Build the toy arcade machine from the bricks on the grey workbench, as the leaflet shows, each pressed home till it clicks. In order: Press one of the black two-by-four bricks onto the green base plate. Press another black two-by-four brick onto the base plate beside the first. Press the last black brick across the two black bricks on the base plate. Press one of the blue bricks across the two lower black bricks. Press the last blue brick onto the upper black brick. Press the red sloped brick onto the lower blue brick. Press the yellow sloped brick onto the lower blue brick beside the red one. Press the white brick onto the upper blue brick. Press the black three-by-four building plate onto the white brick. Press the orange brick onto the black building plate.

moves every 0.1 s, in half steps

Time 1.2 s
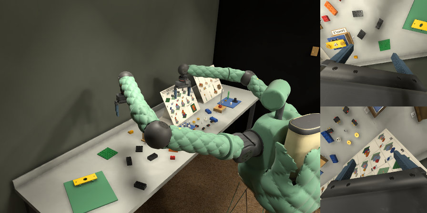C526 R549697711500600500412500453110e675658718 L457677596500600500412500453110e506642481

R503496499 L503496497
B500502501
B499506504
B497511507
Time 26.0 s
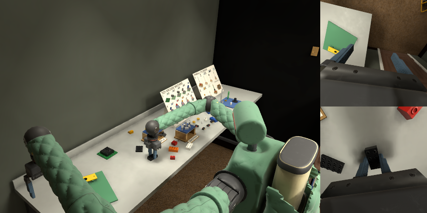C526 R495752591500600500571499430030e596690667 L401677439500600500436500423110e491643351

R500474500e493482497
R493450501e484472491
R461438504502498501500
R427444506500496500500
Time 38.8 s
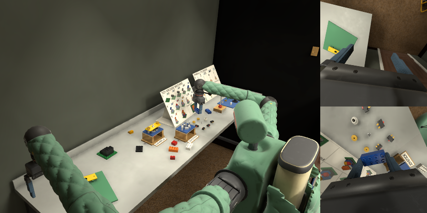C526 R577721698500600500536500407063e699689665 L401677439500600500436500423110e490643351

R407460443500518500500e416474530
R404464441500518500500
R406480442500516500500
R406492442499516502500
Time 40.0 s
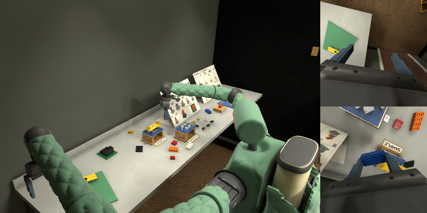C526 R514716661501600500497500400063e641678675 L401677439500600500436500423110e490643351

R404496441501518503500
R406496442501518503500
R404498441499518502500
R404498441500518500500e384490474
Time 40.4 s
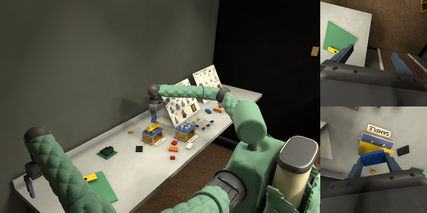C526 R493715648500600500484500401063e620676672 L401677439500600500436500423110e490643351

R404498441500516500500e387488468
R406496442501516503500e390492466
R404496441501518503500e388496460
R404498441499518502500e386498455
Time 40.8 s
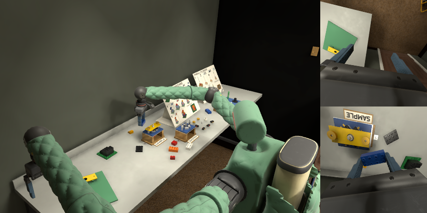C526 R472715636500600500472500404063e598673665 L401677439500600500436500423110e491643351

R402506440500518500500e387500449
R407516444502518501500
R409526443501516503500
R413532445499516502500
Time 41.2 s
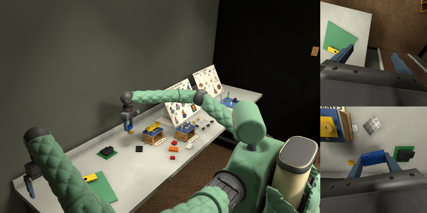C526 R454719625501600500461500408063e577673655 L401678439500600500436500423110e491643351

R409536443499516502500e396522435
R409536443502516501500e399518428
R411534444502516501500e400520421
R411536444499516502500e401528418
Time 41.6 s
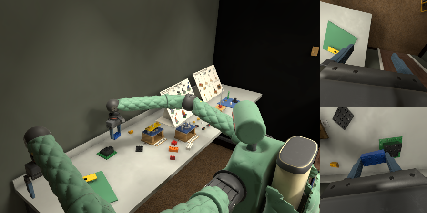C526 R432728612501600500449501414063e558676642 L401678438500600500436500423110e491643351

R420532453499514502500
R433530459501514503500
R454528470501510503500
R473524483
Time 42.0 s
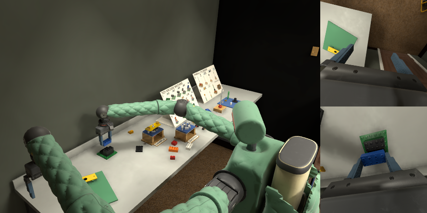C526 R419735604500600500442500419063e544681629 L401678439500600500436500423110e491642351

R488518492500502500500
R495508496500502500500
hold
hold
hold
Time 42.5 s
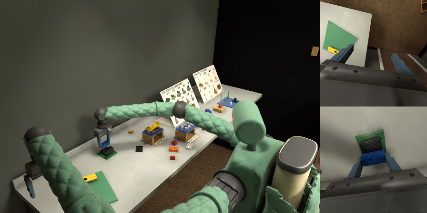C526 R417738603500600500441500419063e542683627 L401677439500600500436500423110e491642350

hold
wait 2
R505496502
R508496501
hold
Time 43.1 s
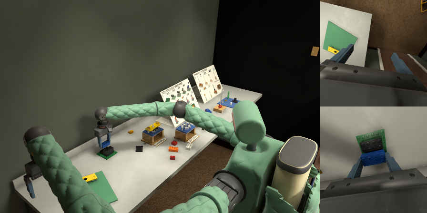C526 R418738603500600500441500419063e543683628 L401677439500600500436500423110e491642351

hold
hold
R499508502
R497520503
R499524502e484516482
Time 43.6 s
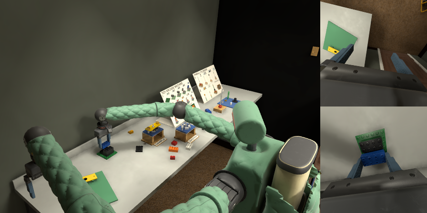C526 R417740604500600500441500419063e542684627 L401677439500600500436500423110e491643351

R502522501
R504516500 L504496500
R503512497
R504506500
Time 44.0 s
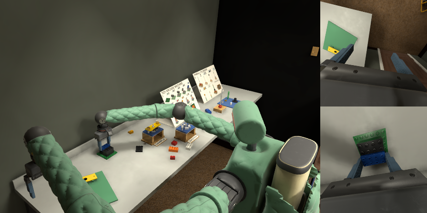C526 R417744604500600500441500419063e542685627 L401677439500600500436500423110e491642351

R504504500
R504502502
R503506499
R503516499
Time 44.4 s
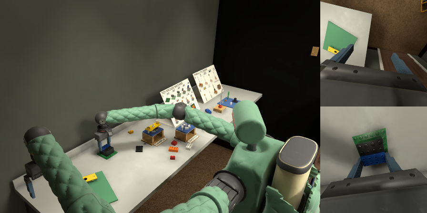C526 R417745604500600500441500419063e542686628 L401677439500600500436500423110e491642351

R503528499
R503530499
hold
hold
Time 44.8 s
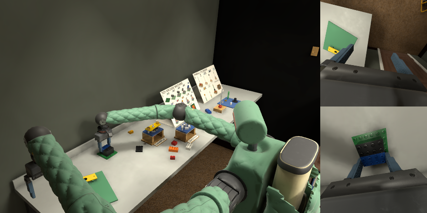C526 R417746604500600500441500419063e542687627 L401677438500600500436500423110e490642351

R503510499
R503500499
R503498499
R504496500500500500510
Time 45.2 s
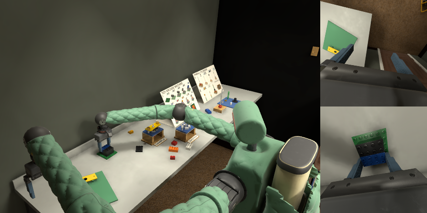C526 R417746604500600500441500419063e542687627 L401678439500600500436500423110e490642351

R504496500
hold
hold
hold
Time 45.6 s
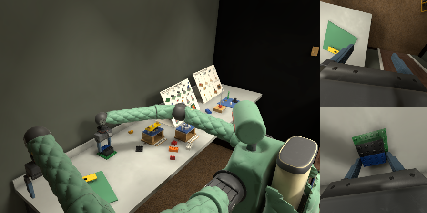C526 R417746604500600500441500419073e542687628 L401677439500600500436500423110e491642351

hold
R504470502
R511446505e496476489
R533432524500504500500
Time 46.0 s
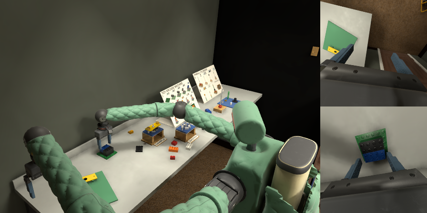C526 R418739604500600500441500419073e543684628 L401678439500600500436500423110e491643351

R561434545500506500475
R577444562500506500500
R586456568500508500500e563484559
R586460568498508499500e565484556
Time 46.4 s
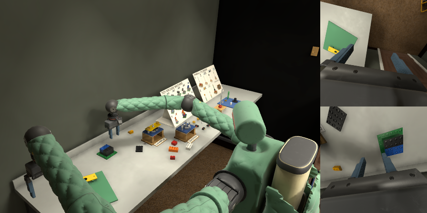C526 R434728617500600500437500422048e557678641 L401677439500600500436500423110e491643351

R584458567498508499500e566486552
R585460565500508500500e568488549
R585460565500508500500e570488545
R588460568500508500500
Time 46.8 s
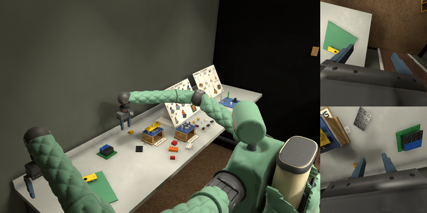C526 R449721629499600500433500426048e574673653 L401678439500600500436500423110e491643350

R589464571498508499500
R589470569499508497500e571496537
R591476570501508498500e572498535
R589478569500508500500e575498532
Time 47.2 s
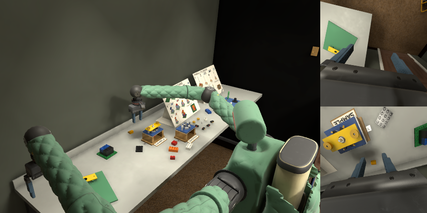C526 R470715646500600500428500430048e593671663 L401677439500600500436500423110e491643350

R592480573500508500500e576502530
R590480572500508500500e573504527
R589480569500508500500e571504523
R589480569500508500500e572502520
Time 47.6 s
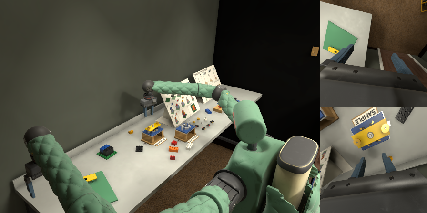C526 R488711661500600500424500435048e612671669 L401677439500600500436500423110e491643350

R589480569500508500500e571504517
R589480569498508499500e570506514
R590482572499508497500e569506512
R590482572501508498500e568506509
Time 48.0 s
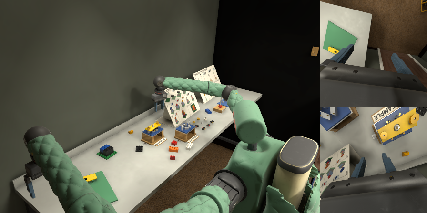C526 R507708676500600500421500439048e630671673 L401677439500600500436500423110e490643350

R589480569500508500500e567506506
R591480570500508500500e568508505
R591480570500508500500e565508503
R589482571500508500500e561508501
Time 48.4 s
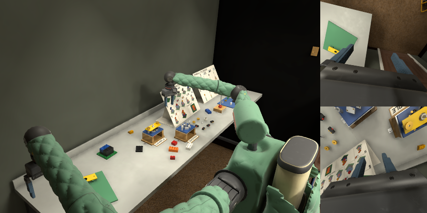C526 R525704690500600500417500444048e647672674 L401677439500600500436500423110e490643351

R590486572500510500500e557508500
R589498569500508500500
R589512569500508500500
R586526568501508498500
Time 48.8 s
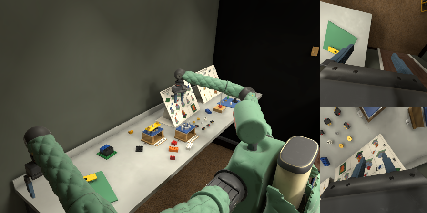C526 R544705705500600500414499449048e662676673 L401677439500600500436500423110e490643351

R584536567501508498500e553522495
R584540567500508500500e551522495
R587538566500508500500e549524494
R585540565500508500500e545522492
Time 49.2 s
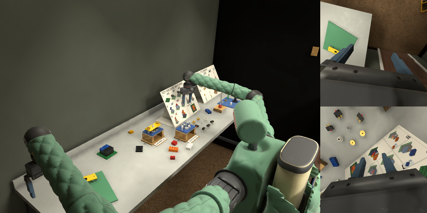C526 R561714719500600500411500454048e675680672 L401677439500600500436500423110e490643351

R585540565502508501500e544518491
R584540567502508501500
R583540564500506500500
R585544565500508500500
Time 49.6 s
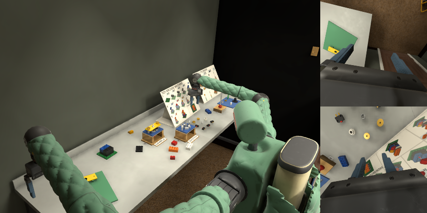C526 R579723733500600500409500459048e686685669 L401677439500600500436500423110e490643351

R583542564501508498500
R583542564501508498500e523512493
R581540563500508500500e518510495
R583540564502508501500e518512495
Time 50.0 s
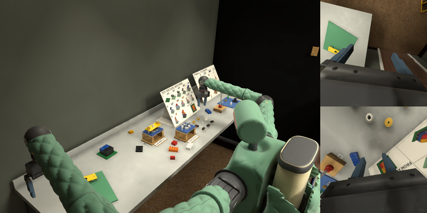C526 R596732747500600499406500465048e693688667 L401677439500600500436500423110e490643351

R579540562502506501500e513512495
R573536557500506500500
R562532548500506500500
R544530533
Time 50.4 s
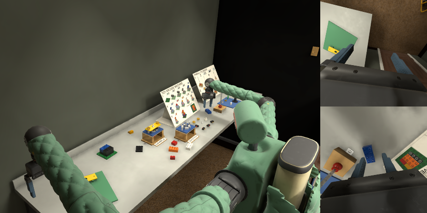C526 R611741759500600499405499469048e696691666 L401677439500600500436500423110e490643351

R530526520503502499500
R516516509
R505508502
R501502498500502500500
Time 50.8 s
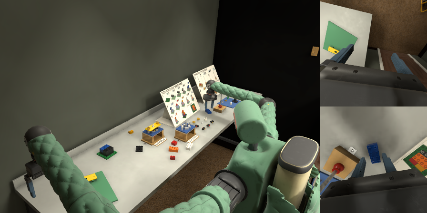C526 R614744761500600500405500469048e697692666 L401677439500600500436500423110e490643351

hold
R502496496500500500500
hold
R501498498
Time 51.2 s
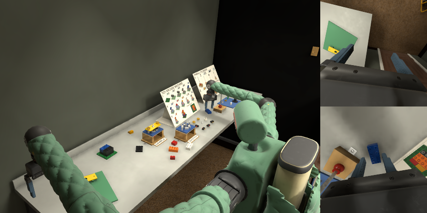C526 R614745761500600500405500470048e697692666 L401677439500600500436500423110e490643351

R499510497
R499524497
R501528498
R501524498
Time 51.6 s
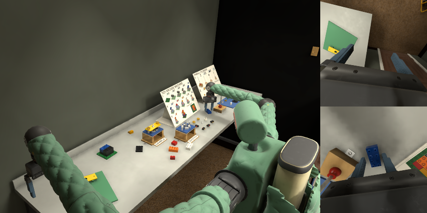C526 R613750761500600500405500470048e697693666 L401677439500600500436500423110e490643351

R501516498
R501508498500500500470
hold
R501498498
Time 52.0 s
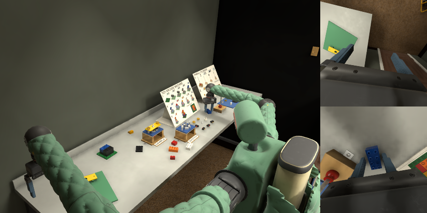C526 R613752761500600500405500470048e697694666 L401677439500600500436500423110e490643351

hold
hold
hold
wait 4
R499496497
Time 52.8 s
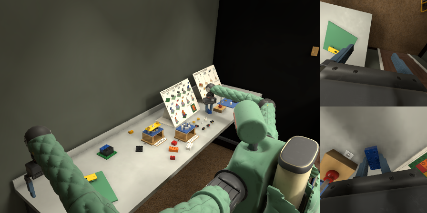C526 R613752761500600500405500470030e697694666 L401677439500600500436500423110e490643351

R497496497
R498496495
hold
R501496498
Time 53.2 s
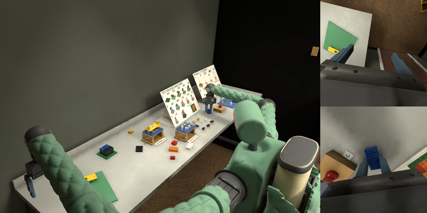C526 R613752761500600500405500470030e697694666 L401677439500600500436500423110e490643351

hold
R499494497
R501474498
R500448496
R489426482500502500500e493480501
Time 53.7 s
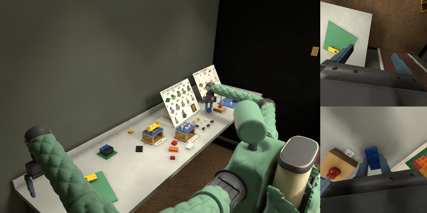C526 R613748761500600500405500470030e697693666 L401677439500600500436500423110e490643351

R474416466500504500500e489476504
R453428444500508500500
R439454426500510500500
R430468418500512500500
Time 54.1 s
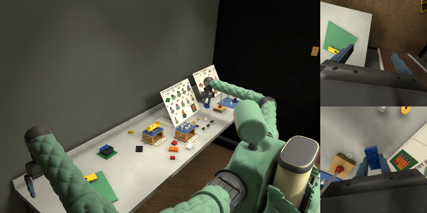C526 R604734750500600500403500475030e698690666 L401677439500600500436500423110e490643351

R427468419500512500500
R425470418498512499500e477488507
R427470419497512501500e474484508
R426466416499512502500
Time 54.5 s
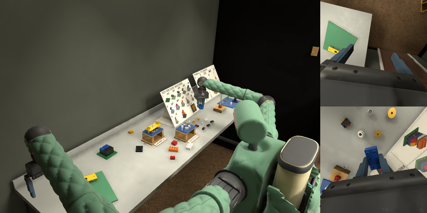C526 R588728733500600500401500484030e695688667 L401677439500600500436500423110e490643351

R427468419500510500500
R426470420500510500500
R426470422497512501500
R424468421497512501500e447480515
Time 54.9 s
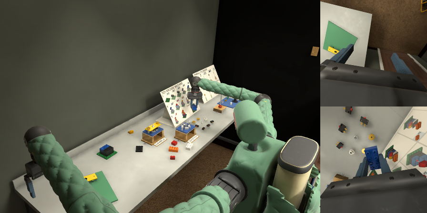C526 R574723718500600501400500491030e688686669 L401677439500600500436500423110e490643351

R425470424500512500500e445478515
R423470423500512500500e441480515
R425472424500512500500e434480514
R424474426499512502500e432482513
